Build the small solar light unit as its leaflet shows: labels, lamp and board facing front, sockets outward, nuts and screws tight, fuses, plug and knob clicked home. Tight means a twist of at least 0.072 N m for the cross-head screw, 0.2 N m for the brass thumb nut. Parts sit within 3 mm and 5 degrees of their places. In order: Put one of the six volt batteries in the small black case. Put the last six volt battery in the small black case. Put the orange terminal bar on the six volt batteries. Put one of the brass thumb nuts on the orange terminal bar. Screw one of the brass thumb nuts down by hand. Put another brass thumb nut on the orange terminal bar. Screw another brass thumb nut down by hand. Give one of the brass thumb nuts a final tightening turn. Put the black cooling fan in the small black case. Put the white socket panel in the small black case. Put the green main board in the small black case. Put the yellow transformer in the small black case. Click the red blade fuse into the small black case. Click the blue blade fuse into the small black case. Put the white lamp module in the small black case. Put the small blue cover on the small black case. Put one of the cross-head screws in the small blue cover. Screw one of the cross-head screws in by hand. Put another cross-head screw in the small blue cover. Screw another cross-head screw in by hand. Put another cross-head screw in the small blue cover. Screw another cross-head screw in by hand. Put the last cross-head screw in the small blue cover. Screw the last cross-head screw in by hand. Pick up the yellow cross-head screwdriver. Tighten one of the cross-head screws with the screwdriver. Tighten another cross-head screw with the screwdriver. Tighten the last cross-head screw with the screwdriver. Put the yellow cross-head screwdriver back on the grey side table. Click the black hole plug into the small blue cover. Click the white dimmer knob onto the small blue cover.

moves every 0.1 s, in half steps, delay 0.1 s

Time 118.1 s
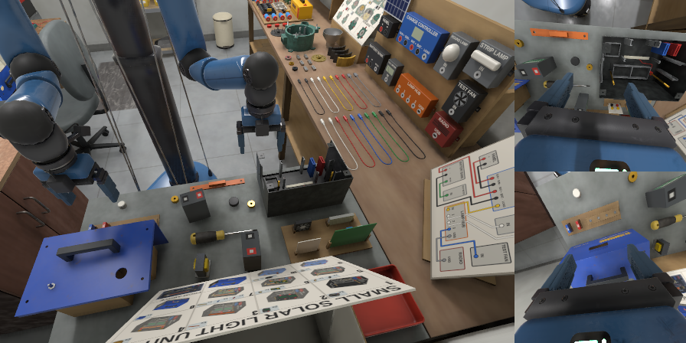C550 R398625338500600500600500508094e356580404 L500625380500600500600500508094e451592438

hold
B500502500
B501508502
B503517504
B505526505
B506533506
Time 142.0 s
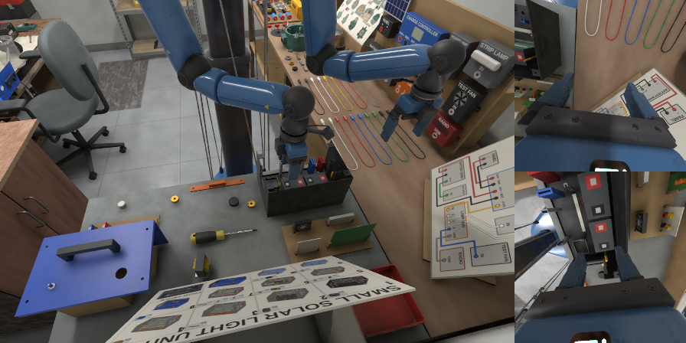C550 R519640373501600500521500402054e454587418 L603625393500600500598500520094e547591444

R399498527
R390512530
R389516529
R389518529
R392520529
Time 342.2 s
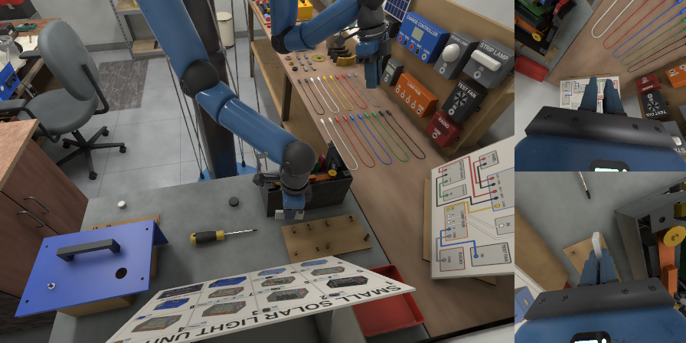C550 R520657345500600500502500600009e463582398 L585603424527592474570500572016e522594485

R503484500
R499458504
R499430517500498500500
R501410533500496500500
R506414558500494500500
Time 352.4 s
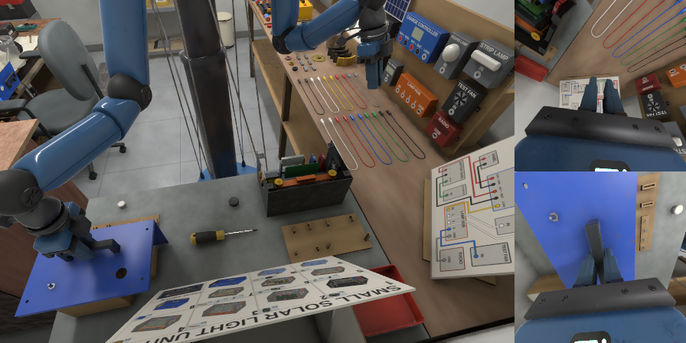C550 R400639311500600500481500598018e420585389 L586603424527593474570500572016e523594485

hold
R502484504
R505466512
R518454531
R533452557
R548466580
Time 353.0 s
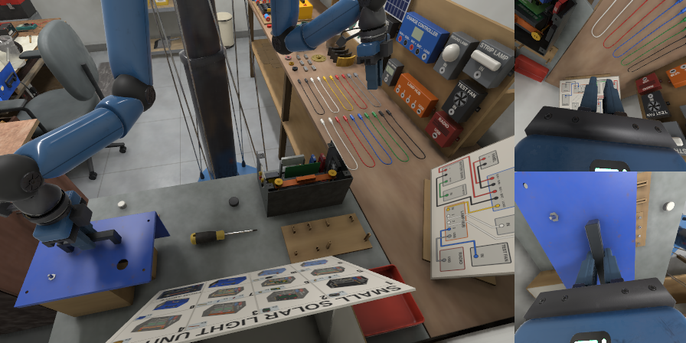C550 R403633316500600500481500598018e421586392 L586603423527593474570500572016e523594485

R560484593
R566496598
R569498595
R573502591
R575502588
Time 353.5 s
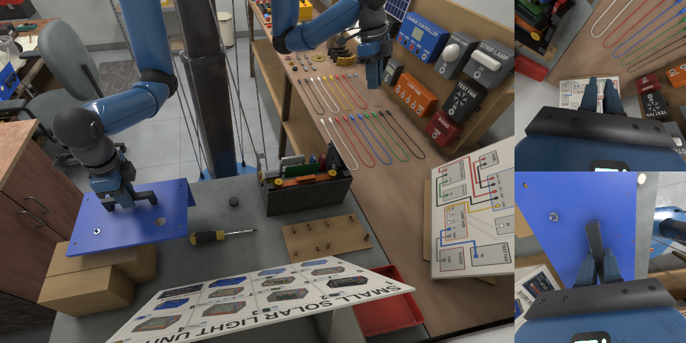C550 R420630342500600500481500598018e428593416 L586603424527593474570500572016e523594485

R578502587
R581500584
R586500581
R589502578
R590502574
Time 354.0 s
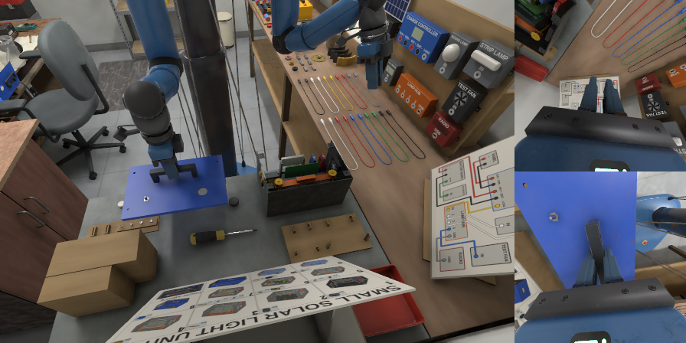C550 R443631365499600500481500598018e428593439 L586603424527593474570500572016e523594485

R592502568501498498500
R596502566
R599500563
R603500558
R606502554
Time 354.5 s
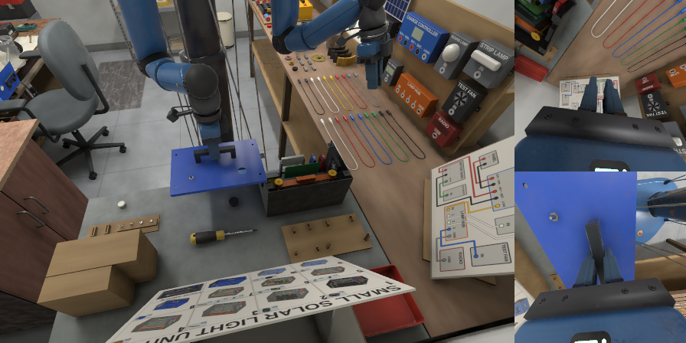C550 R466632381499600500481500598018e418592442 L586603424527593474570500572016e523594485

R608502550
R609500548
R610500544
R611500539
R614500536
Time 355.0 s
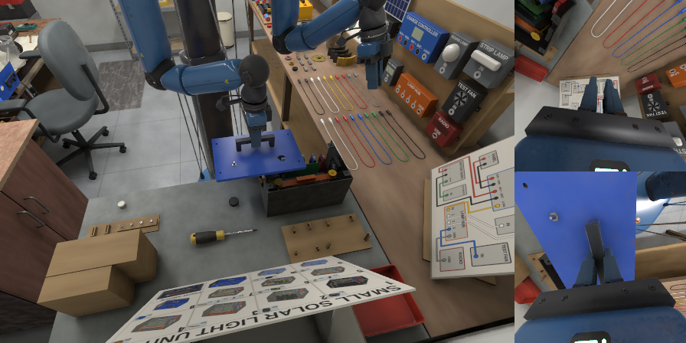C550 R498634396499600500481500598018e426594430 L586604424527593474570500572016e523594485

R612498532
R601498526
R585498520
R559496514
R535494506
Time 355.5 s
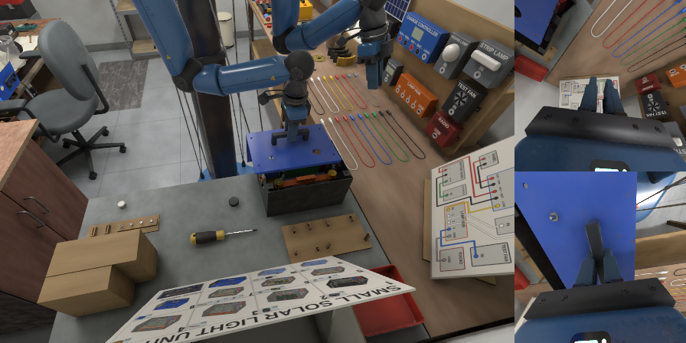C550 R525635403499600500481500598018e448592423 L586604424527593474570500572016e523594485

R516494503
hold
R500496500
hold
hold
hold
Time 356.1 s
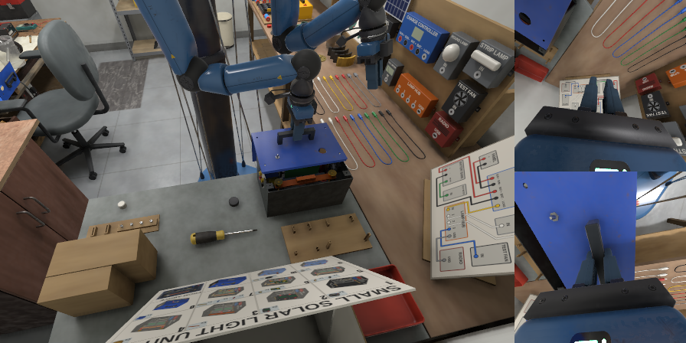C550 R528635403500600500481500598018e452591422 L586603424527593474570500572016e523594485

R505498485
R507500470
R511502457
R513502448
R512502449
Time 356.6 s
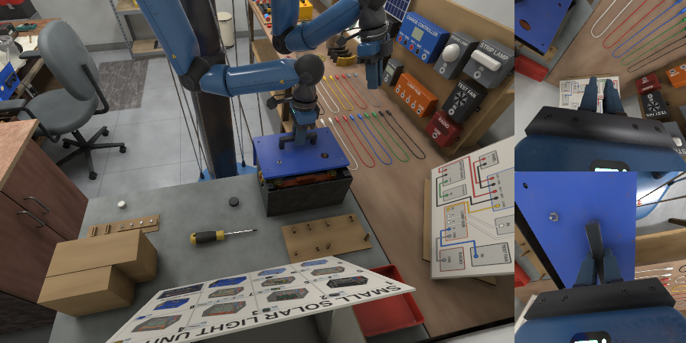C550 R529636397500600500480500598018e454590420 L586603424527593474570500572016e523594485

R509502458
R507504477
R502506494
R499508502
R497510500
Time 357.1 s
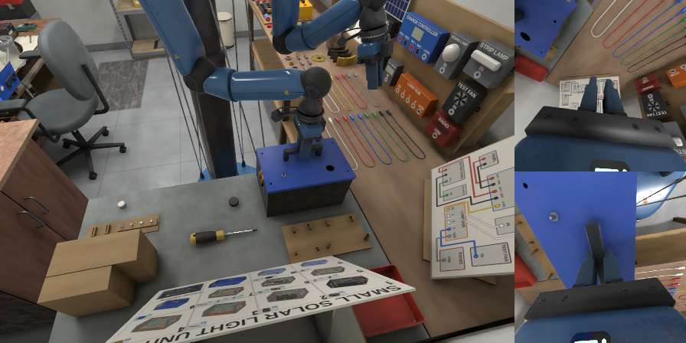C550 R532638388500600500481500598018e458589417 L586604423527593474570500572016e523594485

R500508500
hold
hold
hold
R500502500502500501516
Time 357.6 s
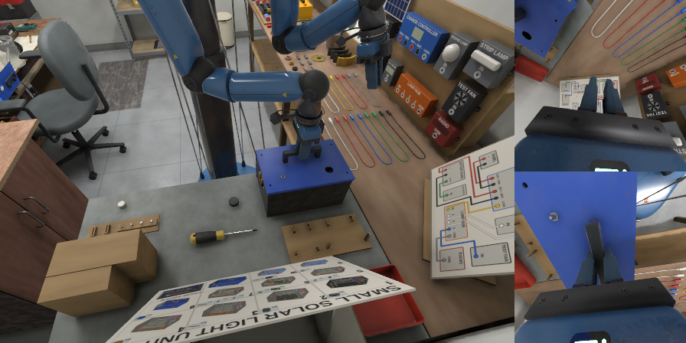C550 R531640388501600500480500598018e457589417 L586603424527593474570500572016e523594485

hold
hold
hold
hold
hold
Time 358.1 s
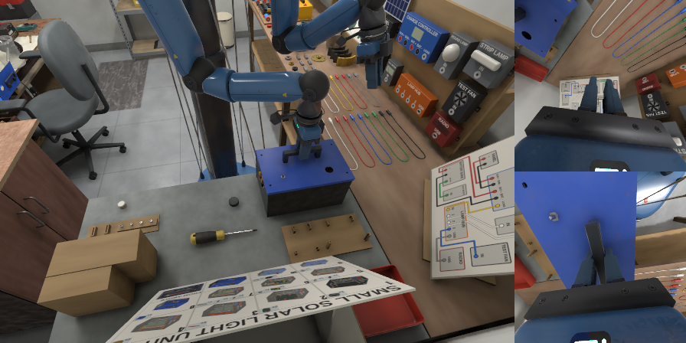C550 R532640388500600501480500598027e457589417 L586603424527593474570500572016e523594486

R500496500 L500498503
R497482500 L508498515500494500500
R494464500 L520500532500488500500
R487450497 L536500560502480501500
R475444492499500502488 L552500584502472501500
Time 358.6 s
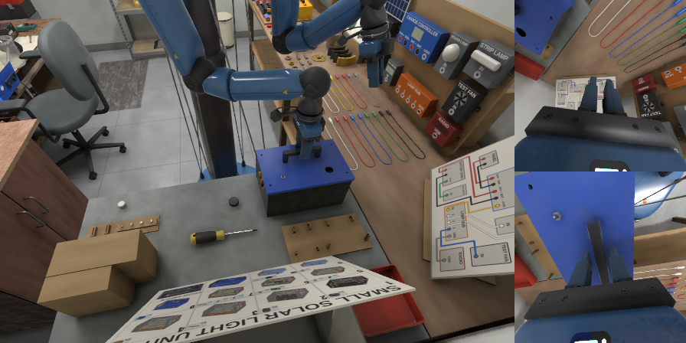C550 R531636388500600501480499598034e458589417 L588604427528593475566500575016e522594486

R448454484 L560500596500466500500
R423472476500500500500 L562500597500464500500
R402498470 L552500587501468498500
R392524466 L541500569501474498500
R389540466 L528498547501482498500
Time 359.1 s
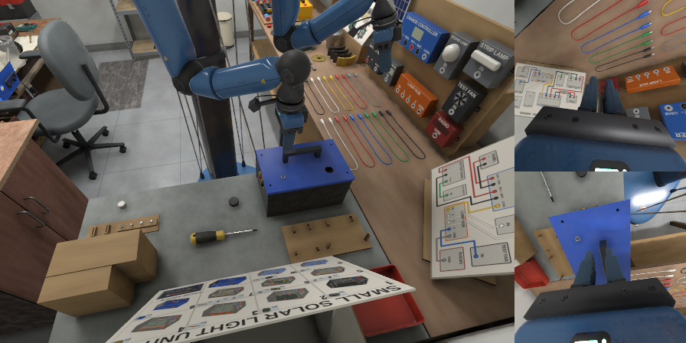C550 R515627383500600501481500598022e447592419 L604604452534593484542501591016e524594488

R391546465 L518498528501490498500
R394550467 L510500513
R394550467 L503500503500498500500
R394550467 L500500500
R394550467 L500500500
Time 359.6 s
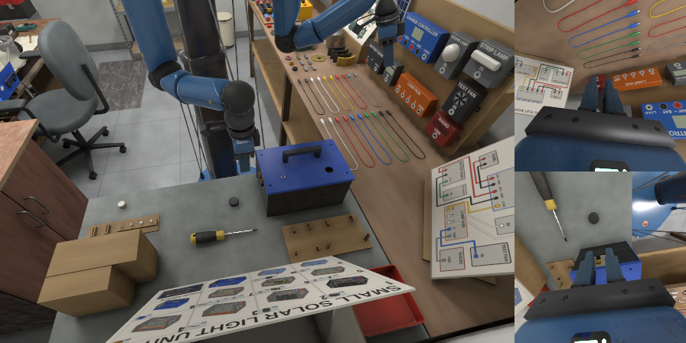C550 R485639374501600501481499598022e429594429 L609604459535593487533500594016e525594488

R392550466
R392550466
R392550466
R395548466
R394548467
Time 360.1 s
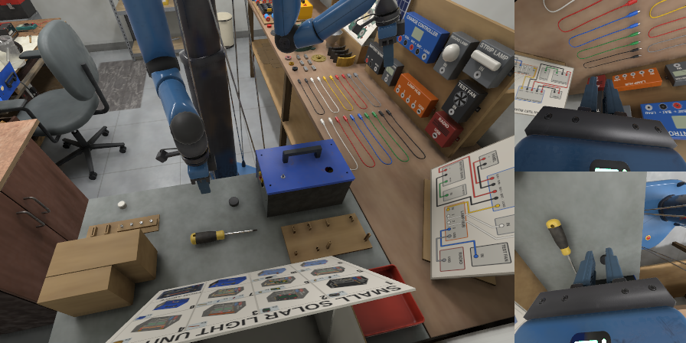C550 R455653364501600501481499598022e426593438 L609604459535593487533500594016e525594488

R392550466
R392550466
R395548466
R405544469
R420536474
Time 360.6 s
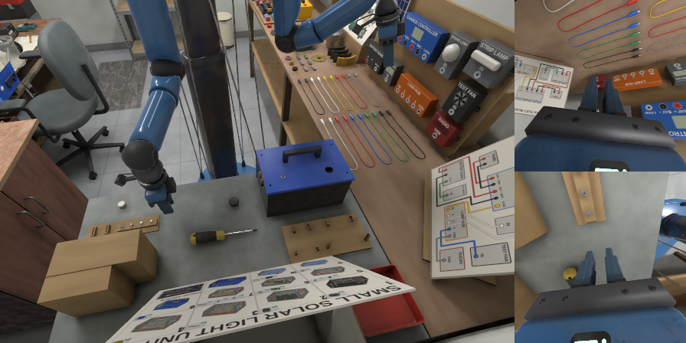C550 R426666355501600501481499598022e430594433 L609604459535593487533500594016e525594488

R445524482
R467514490
R483506496
R494502498
R500500500499502502500
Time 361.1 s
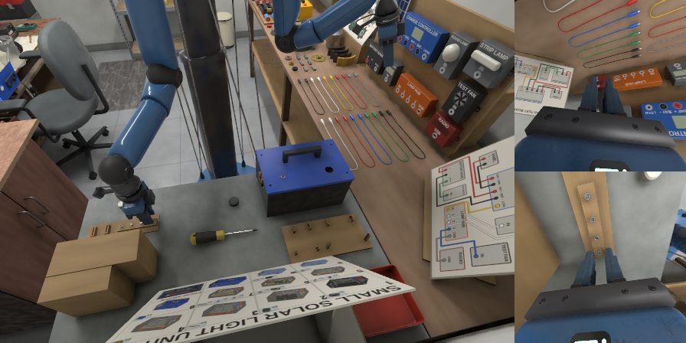C550 R412672351500600501480499598022e429594426 L609604459535593487533500594016e525594488

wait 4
R500500500
L498500499
hold
hold
hold
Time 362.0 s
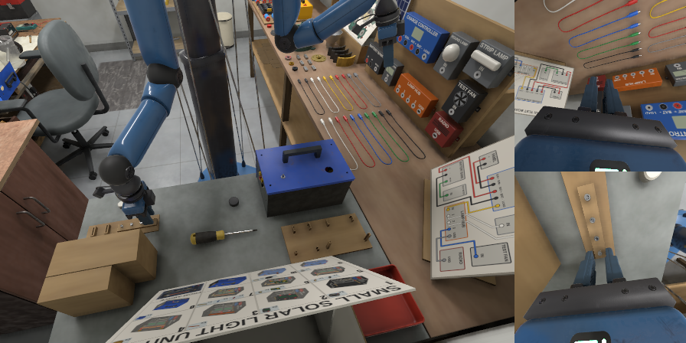C550 R412672351500600500481500598022e429594427 L608604459535593487533500594016e525594488

R501508498
R503514500
R503514500
R501512498
hold
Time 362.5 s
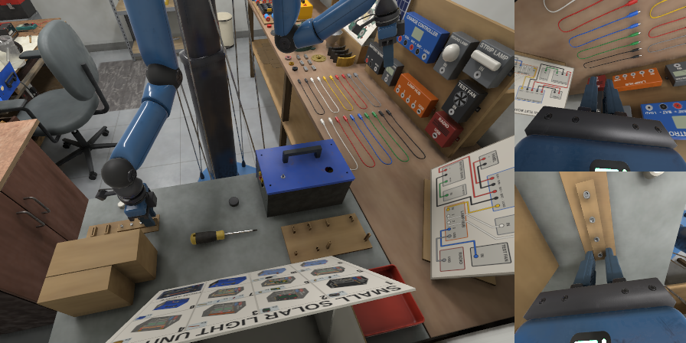C550 R413675351500600500481500598022e429594426 L608604459535593487533500594016e525594488

hold
R499500502500498500478
hold
R500500500
hold
hold
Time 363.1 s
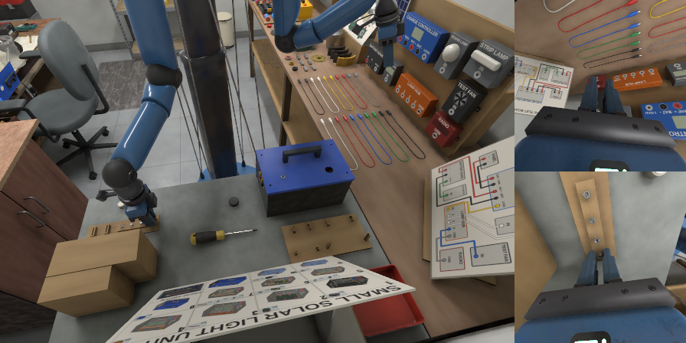C550 R413676351500600500480500598008e429594426 L608604459535593487533500594016e525594488

hold
hold
hold
R500484500
R500464500
R504440501500498500500
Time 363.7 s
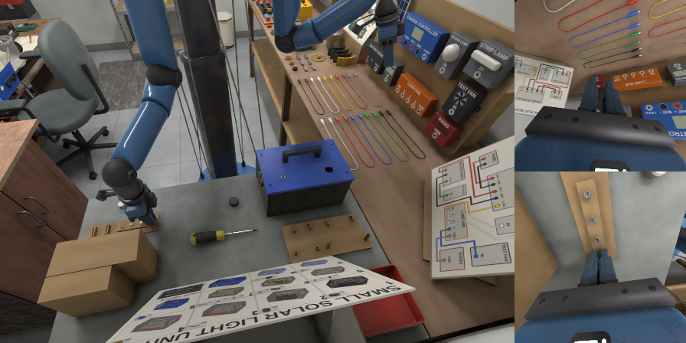C550 R413674351500600500480500598008e429594426 L608604458535593487533500594016e525594488

R513422503500494500500
R529410506500486500500
R546404508501478498500
R569414511501468498500
R586432516501460498500
